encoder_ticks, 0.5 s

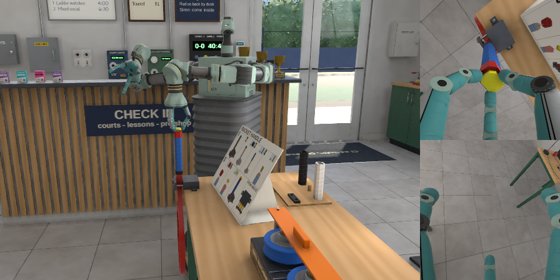R joints -14 76 56 142 -131 101 -80, 390 -410 441, 81 7 -59, 3 -100 -8, 142, tips 0 -82 147, 71 41 147, -71 41 147. L joints 92 4 -87 71 130 -117 44, 549 -24 272, 0 3 -100, -47 88 3, 28, tips 0 23 147, 19 -10 146, -19 -10 146. Torso joints 429. Base. Camera 1853 718 598, -88 -40 -25, -41 91 -1
1893,2911,2689,3659,557,3202,1137,142,0,-82,147,71,41,147,-71,41,147,3100,2097,1059,2851,3526,717,2545,28,0,23,147,19,-10,146,-19,-10,146,429,0,0,2048

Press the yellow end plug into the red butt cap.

1893,2911,2689,3658,557,3202,1136,142,0,-82,147,71,41,147,-71,41,147,3098,2097,1058,2852,3524,718,2544,38,0,27,146,24,-13,147,-23,-13,146,429,0,0,2048
